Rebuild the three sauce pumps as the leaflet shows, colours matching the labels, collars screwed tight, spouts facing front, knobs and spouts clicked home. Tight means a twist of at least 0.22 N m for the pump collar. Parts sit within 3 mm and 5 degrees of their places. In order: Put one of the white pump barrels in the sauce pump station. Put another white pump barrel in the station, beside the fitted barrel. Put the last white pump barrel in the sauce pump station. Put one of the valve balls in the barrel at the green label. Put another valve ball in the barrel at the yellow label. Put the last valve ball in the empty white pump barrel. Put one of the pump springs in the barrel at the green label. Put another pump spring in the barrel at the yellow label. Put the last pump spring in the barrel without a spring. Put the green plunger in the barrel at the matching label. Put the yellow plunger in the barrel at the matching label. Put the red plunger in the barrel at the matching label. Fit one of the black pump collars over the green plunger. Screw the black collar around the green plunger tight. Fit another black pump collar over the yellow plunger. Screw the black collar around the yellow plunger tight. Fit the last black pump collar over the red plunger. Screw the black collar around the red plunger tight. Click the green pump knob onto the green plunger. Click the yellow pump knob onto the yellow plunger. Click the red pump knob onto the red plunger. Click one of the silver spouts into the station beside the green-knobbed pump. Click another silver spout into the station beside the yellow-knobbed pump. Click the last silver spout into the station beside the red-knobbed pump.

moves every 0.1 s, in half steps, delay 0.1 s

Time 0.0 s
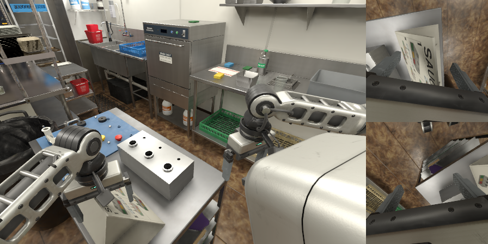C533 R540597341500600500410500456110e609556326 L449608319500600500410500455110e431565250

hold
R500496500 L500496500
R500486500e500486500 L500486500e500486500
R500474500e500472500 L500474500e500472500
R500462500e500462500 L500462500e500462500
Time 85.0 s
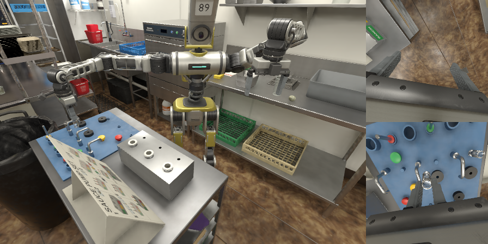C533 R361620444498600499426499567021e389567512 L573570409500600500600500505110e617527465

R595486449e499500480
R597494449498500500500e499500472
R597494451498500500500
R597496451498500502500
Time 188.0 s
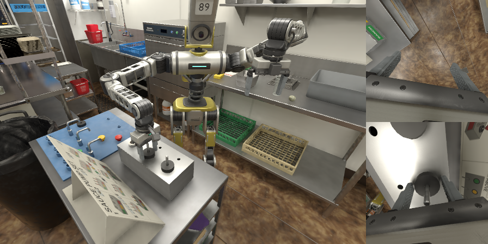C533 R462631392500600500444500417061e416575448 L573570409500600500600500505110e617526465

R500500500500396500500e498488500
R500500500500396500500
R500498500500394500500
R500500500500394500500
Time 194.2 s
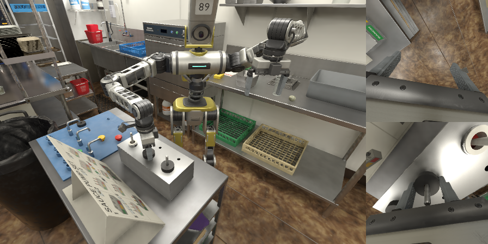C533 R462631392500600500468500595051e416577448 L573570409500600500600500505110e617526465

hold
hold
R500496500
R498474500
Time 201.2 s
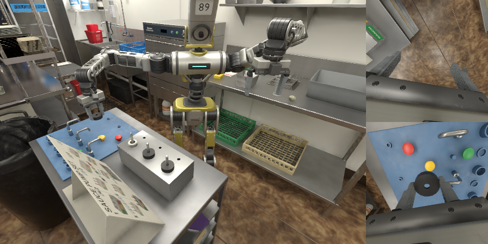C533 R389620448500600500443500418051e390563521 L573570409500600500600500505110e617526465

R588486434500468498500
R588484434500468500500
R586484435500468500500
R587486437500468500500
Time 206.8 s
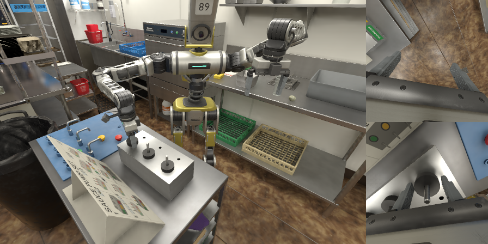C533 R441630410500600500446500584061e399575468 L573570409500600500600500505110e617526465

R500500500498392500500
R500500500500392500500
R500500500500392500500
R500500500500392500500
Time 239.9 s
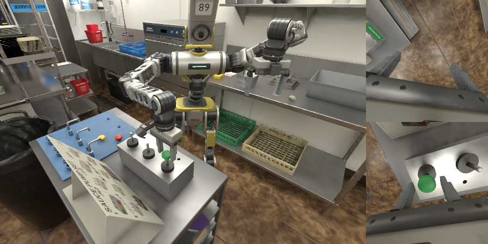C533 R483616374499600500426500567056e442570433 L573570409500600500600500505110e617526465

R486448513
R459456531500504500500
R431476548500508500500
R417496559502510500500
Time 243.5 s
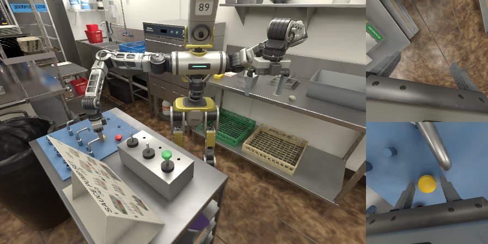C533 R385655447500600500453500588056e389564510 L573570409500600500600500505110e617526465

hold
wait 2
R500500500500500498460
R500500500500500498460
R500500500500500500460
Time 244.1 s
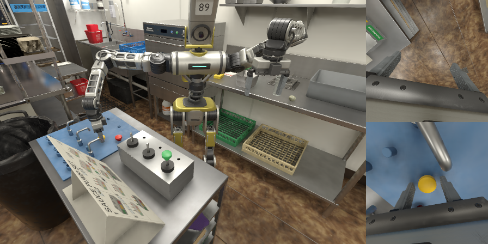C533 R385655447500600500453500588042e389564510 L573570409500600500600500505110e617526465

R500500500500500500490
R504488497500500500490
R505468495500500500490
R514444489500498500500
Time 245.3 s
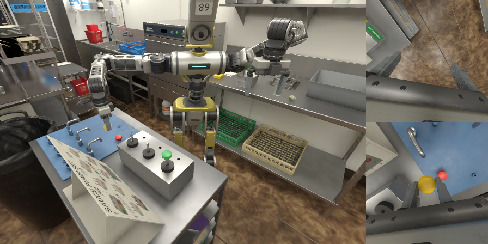C533 R408624431500600500447500584036e389566502 L573570409500600500600500505110e617526465

R579454442500492498500
R581456442500492500500e519510410
R581458440500492500500e528500404
R583462439500492500500e535498407
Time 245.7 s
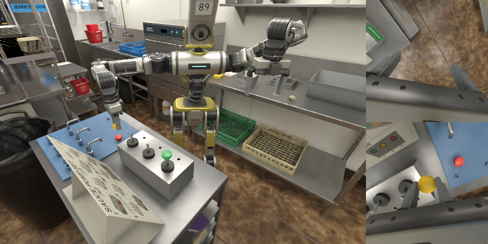C533 R425614418500600500441500581036e391569484 L573570409500600500600500505110e617526465

R585472439500492500500e543502407
R587484439500492500500
R587492437500492500500
R585498437500492498500
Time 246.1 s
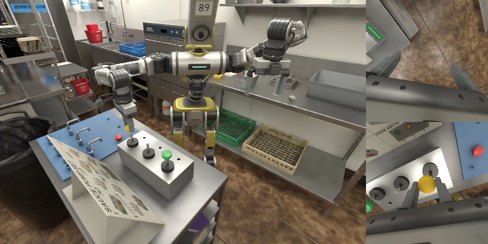C533 R444609405500600501437499577036e401570464 L573570409500600500600500505110e617526465

R581504440498492498500
R569510452498492500500
R549516465
R527516479
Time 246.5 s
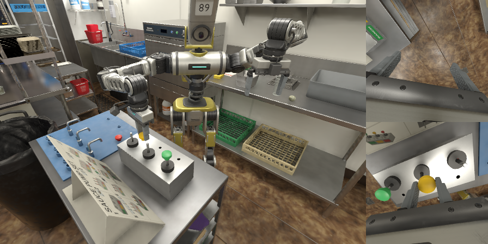C533 R460610394500600501432499574036e414570449 L573570409500600500600500505110e617526465

hold
R502502500
hold
hold
R500508500500498500500
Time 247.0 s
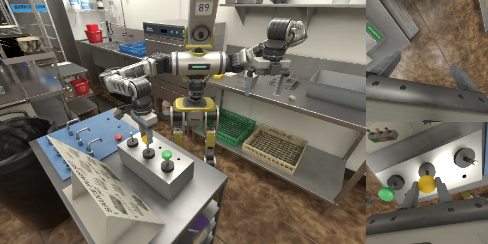C533 R462612392500600500432500574036e417571446 L573570409500600500600500505110e617526465

R500518500
R498524500
R498524500
R500522500
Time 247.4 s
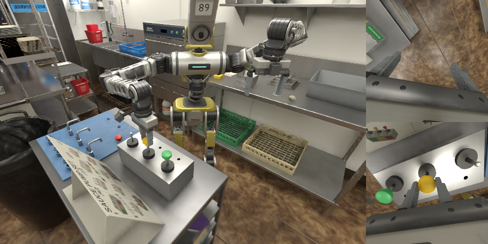C533 R462615392500600500432500573036e417572447 L573570409500600500600500505110e617526465

R500520500
R500522500
hold
hold
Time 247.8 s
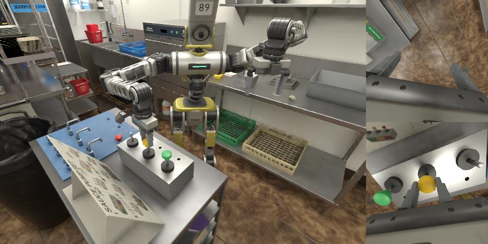C533 R462616392500600500432500573036e416573447 L573570410500600500600500505110e617526465

R500504500
R500486500
R500474498
R500468500
R500480500
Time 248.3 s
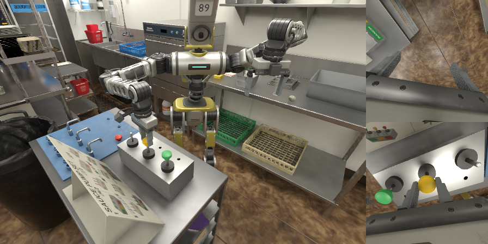C533 R462614392500600501432499573036e417572447 L573570409500600500600500505110e617526465

R500492500
hold
hold
R500506500
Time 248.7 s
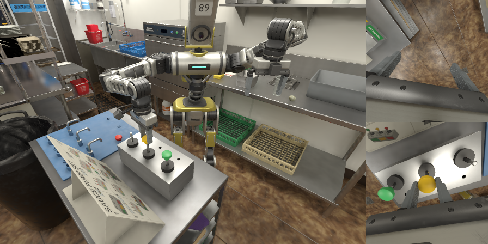C533 R462612392500600501432499573036e417571446 L573570409500600500600500505110e617526465

R500516500
R500524500
R500522500
R500512500
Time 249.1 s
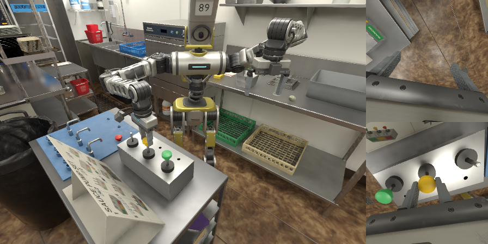C533 R462615392500600501432500573036e417572447 L573570409500600500600500505110e617526465

hold
hold
R500500500500500500520
hold
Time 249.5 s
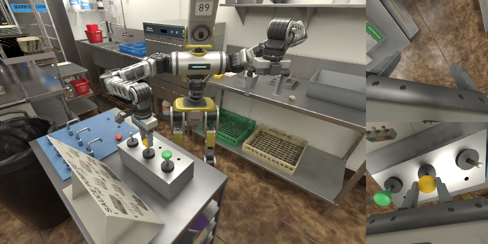C533 R462616392500600500432500573041e417573447 L573570409500600500600500505110e617526465

hold
hold
R500486500
R500462500
R490450512
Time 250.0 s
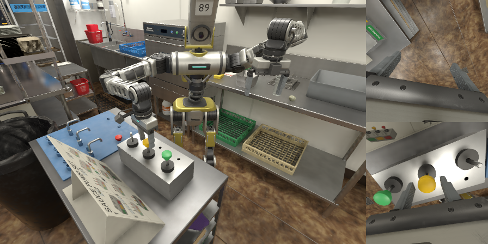C533 R462615392500600501432500573056e417572447 L573570409500600500600500505110e617526465

R471458531500498500500
R450476551
R436500566500498500500
R430516575500496500500
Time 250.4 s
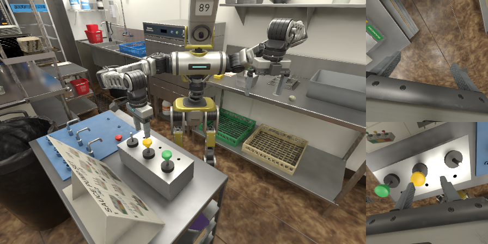C533 R456606398500600500431500572056e411569452 L573570409500600500600500505110e617526465

R428520577
R430524575502496500500
R431530573
R433540570502498500500
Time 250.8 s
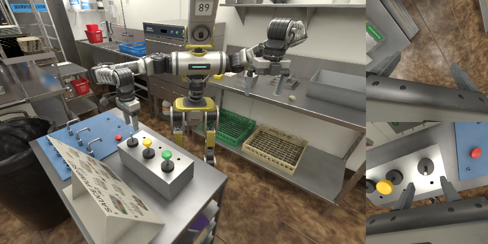C533 R441610414500600500429500571056e397570470 L573570409500600500600500505110e617526465

R436552568500496500500
R440560563
R443566560500498500500
R445570558502498500500
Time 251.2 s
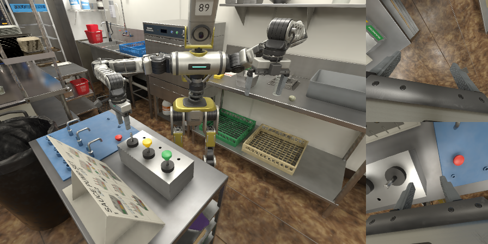C533 R427621428500600500428500569056e390569491 L573570409500600500600500505110e617526465

R445572556
R447570556500498500500
R448570553500496500500
R457564546
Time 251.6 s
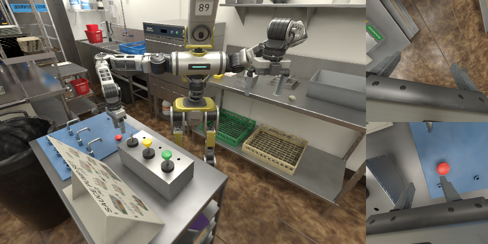C533 R415636441501600500427500568056e389565506 L573570409500600500600500505110e617526465

R469556532
R483538517
R493516507
hold
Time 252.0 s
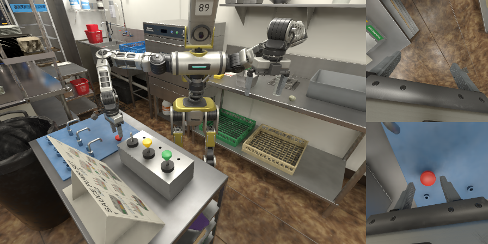C533 R408648448501600501426500567056e389562510 L573570409500600500600500505110e617526465

hold
hold
R502514498
R502528500
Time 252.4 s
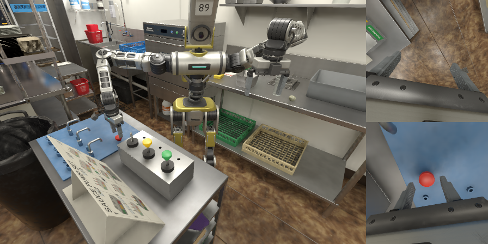C533 R408648448501600500426500567056e389562511 L573570409500600500600500505110e617526465

R500532500
R500526500
R500514500
hold
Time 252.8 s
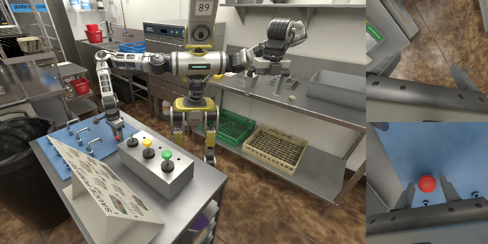C533 R408654448501600501426500567056e389564508 L573570409500600500600500505110e617526465

hold
R500500500498500500460
R500500500498500500460
R500500502500500502460
R500500500502500500490
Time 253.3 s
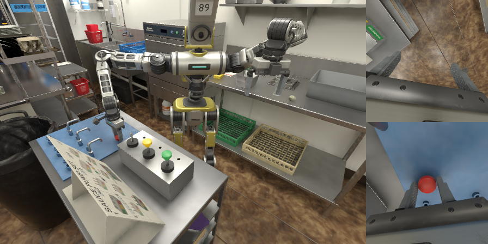C533 R408655448500600500426501567037e389564508 L573570409500600500600500505110e617526465

R502496500500500500490
R503480495500500500490
R509462490
R518444477
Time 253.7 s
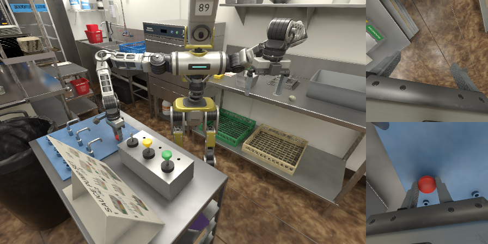C533 R409653448500600500426500567036e389564508 L573570409500600500600500505110e617526465

R530432464
R541428453
R546430446
R547432441
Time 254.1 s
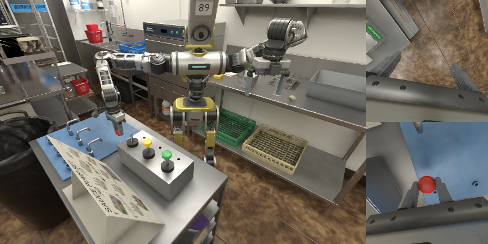C533 R415639441500600500426500567036e389565505 L573570409500600500600500505110e617526465

R547432441
R547432443e508516430
R547432443e514508425
R549432441e517504422
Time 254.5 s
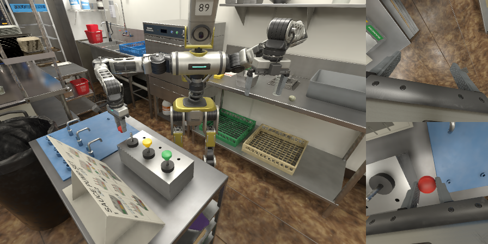C533 R425624429500600500426500567036e390569492 L573570409500600500600500505110e617526465

R549436441e525502419
R549448441e531502420
R547464443e532500428
R535492457e526502449
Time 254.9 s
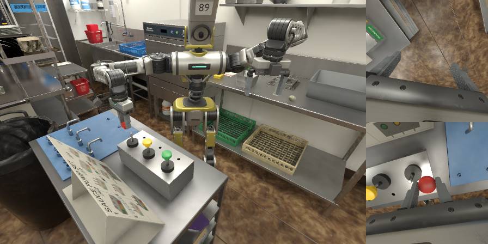C533 R435611416500600501426500567036e395570474 L573570409500600500600500505110e617526465

R522514474e515502471
R510516488e506502489
Re502500498
hold
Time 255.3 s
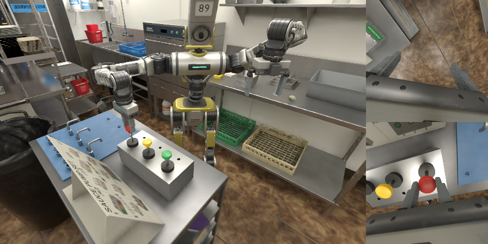C533 R441611409500600501426500567036e399570467 L573570409500600500600500505110e617527465

hold
hold
hold
R500510500
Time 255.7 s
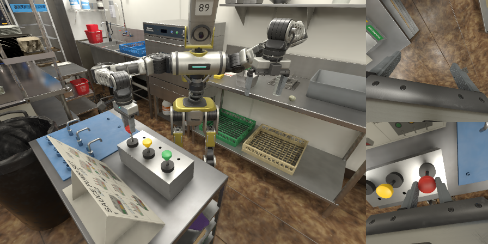C533 R441611409500600500426500567036e399570467 L573570409500600500600500505110e617526465

R500518500
R500524500
R500526500
R500524500
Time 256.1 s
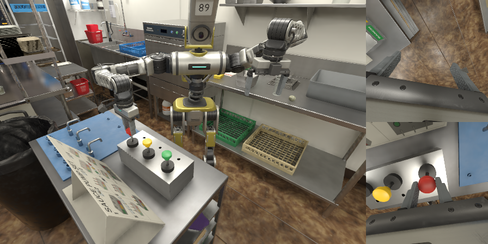C533 R441615409500600500426500567036e399571467 L573570409500600500600500505110e617526465

R498522502
R498524500
hold
hold
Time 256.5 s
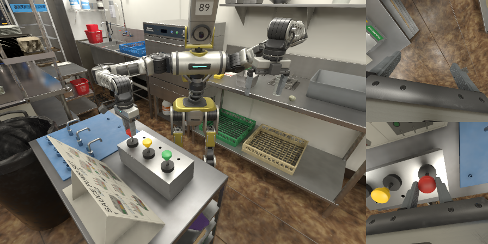C533 R441616409500600499426500567036e399571467 L573570410500600500600500505110e617526465

hold
R498504500
R498488500
R500474500
R502468502
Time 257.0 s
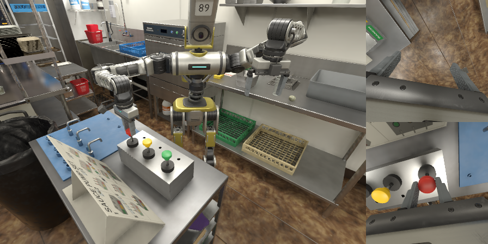C533 R440615409500600501426500567036e399571467 L573570409500600500600500505110e617526465

R502478500
R500492500
hold
hold
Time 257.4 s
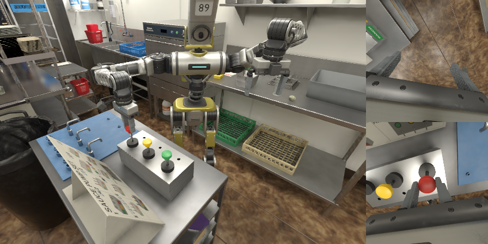C533 R441612409500600501426500567036e399570467 L573570409500600500600500505110e617526465

R500506500
R500516500
R500524500
R500520500
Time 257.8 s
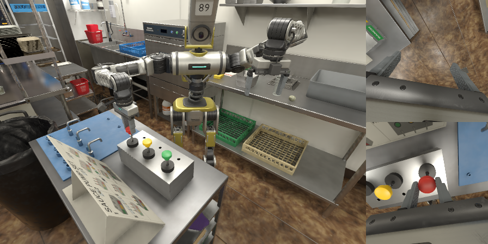C533 R441614409500600500426500567036e399571467 L573570409500600500600500505110e617526465

R500512500
hold
hold
hold
R500500500500500500512
